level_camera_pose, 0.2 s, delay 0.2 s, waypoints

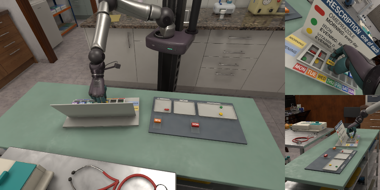R -228 561 537, 0 100 0, -1 0 -100, 14, tips 15 30 125, 24 59 126, 6 60 126, -10 42 57, -22 41 52. Base. Camera 1414, -3 69 72, 100 4 0
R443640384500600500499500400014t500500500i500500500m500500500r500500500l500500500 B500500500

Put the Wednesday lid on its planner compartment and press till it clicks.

R443639384501600500498500400014t500498500i500501500m500501500r501499500l501498501 B500499500
